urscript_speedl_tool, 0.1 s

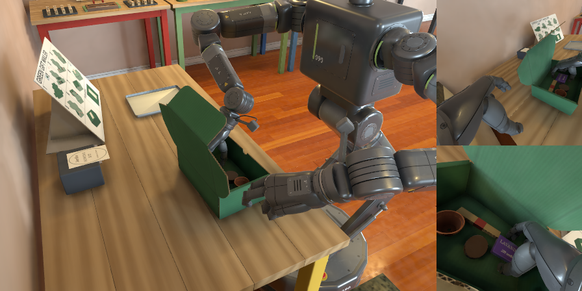R -24 665 805, 0 100 0, -86 0 -51, 63, tips 15 9 125, 24 86 126, 7 87 125, -10 40 66, -22 39 59. L 110 491 484, -11 90 42, 99 12 -1, 83, tips 15 2 124, 24 -93 125, 6 -97 125, -10 -40 66, -22 -39 60. Base. Camera 1463, 0 59 81, 100 1 0

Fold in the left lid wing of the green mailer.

speedl(in_tool([-0.001, 0.003, 0.002, 0.00, 0.00, 0.00]), a=5) # right
rq_move(109) # right
set_thumb([-0.005, 0.050, 0.000]) # right
set_index([-0.009, -0.031, -0.001]) # right
set_middle([-0.005, -0.040, -0.005]) # right
set_ring([0.000, 0.000, -0.022]) # right
set_little([0.003, 0.005, -0.020]) # right
speedl(in_tool([-0.011, -0.183, 0.065, -0.33, -0.02, -0.05]), a=5) # left
rq_move(55) # left
set_thumb([0.000, 0.000, 0.000]) # left
set_index([-0.001, 0.019, 0.002]) # left
set_middle([0.000, -0.016, 0.000]) # left
set_ring([0.000, 0.000, 0.000]) # left
set_little([0.000, 0.000, 0.000]) # left
set_base([0.000, 0.000, 0.00])
